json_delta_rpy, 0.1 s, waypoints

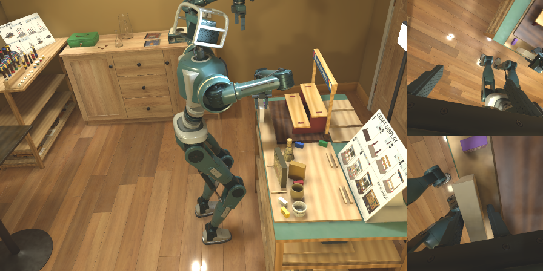R 351 6 900, 0 0 -100, 96 -26 0, 42. L 332 334 1273, 0 0 -100, 0 -100 0, 110. Base. Camera -252 -1645 2014, 12 80 -59, 97 -21 -9

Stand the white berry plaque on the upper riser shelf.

{"right": {"position": {"x": -0.5, "y": -0.3, "z": 1.1}, "rotation": {"roll": -0.7, "pitch": 0.5, "yaw": 0.0}, "grip": 0.16}, "left": {"position": {"x": 0.2, "y": 0.2, "z": -0.4}}, "base": {"forward": 0.2, "left": 0.1, "turn_left": 0.0}}
